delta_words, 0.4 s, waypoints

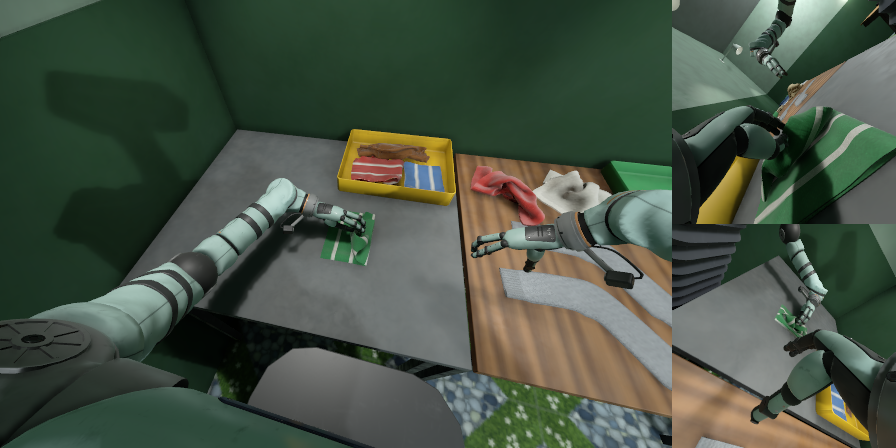R 326 460 231, 0 100 0, -92 0 39, 81, tips 13 -10 103, 18 89 104, 4 90 105. L 20 571 384, 53 84 -12, -82 54 18, 17, tips 15 -54 96, 17 -84 105, 3 -84 105. Base. Head 14 49. Camera 1382, -2 81 58, 100 3 0

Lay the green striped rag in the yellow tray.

Rt500500500i500500500m500500500 L left 27 up 71 away 50 tipaway 4 tipleft 17 close 1t500500500i500500500m500500500 B500500500 E499500
